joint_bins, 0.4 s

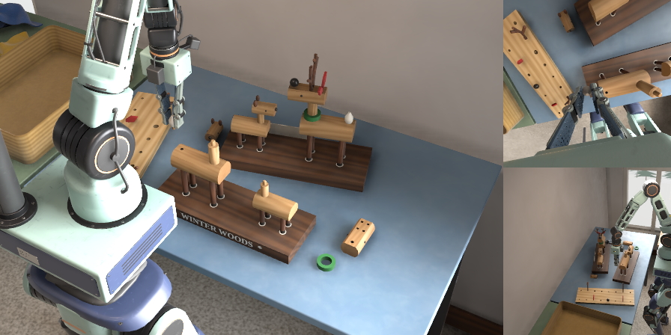R joints 14 22 35 130 -22 34 36, 374 105 211, 0 1 -100, 1 -100 -1, 19. Torso joints 424. Base. Camera -602 -708 1208, 63 38 -68, 51 -86 -2

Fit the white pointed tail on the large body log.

150 114 128 154 134 113 105 0 128 128 128 128
